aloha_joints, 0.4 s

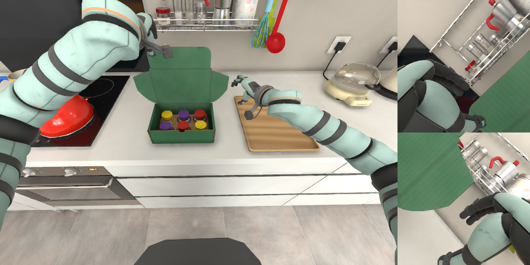R joints 51 57 -37 110 35 -51 65, 619 -166 1036, 58 21 -79, 74 27 61, 60, tips 13 3 105, 18 75 106, 3 76 105. L joints 81 46 -39 110 56 -107 94, 604 110 1211, 62 0 -79, -79 0 -62, 42, tips 13 -12 104, 18 -67 105, 4 -67 105. Torso joints 242. Base. Head -2 42. Camera 143 -4 1364, 65 -2 -76, -3 -100 0
[1.410, 0.804, -0.672, 1.926, 0.986, -1.863, 1.637, 0.53, 0.013, -0.012, 0.104, 0.018, -0.067, 0.105, 0.004, -0.067, 0.105, 0.895, 0.988, -0.654, 1.918, 0.618, -0.892, 1.130, 0.74, 0.013, 0.003, 0.105, 0.018, 0.075, 0.106, 0.003, 0.076, 0.105, 0.242, 0.000, 0.000, 0.000, -0.030, 0.728]

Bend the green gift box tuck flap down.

[1.398, 0.751, -0.721, 1.897, 0.839, -1.792, 1.633, 0.53, 0.013, -0.012, 0.104, 0.018, -0.067, 0.105, 0.004, -0.067, 0.105, 0.894, 0.989, -0.653, 1.920, 0.618, -0.891, 1.130, 0.74, 0.013, 0.003, 0.105, 0.018, 0.075, 0.106, 0.003, 0.076, 0.105, 0.242, 0.000, 0.000, 0.000, -0.029, 0.728]
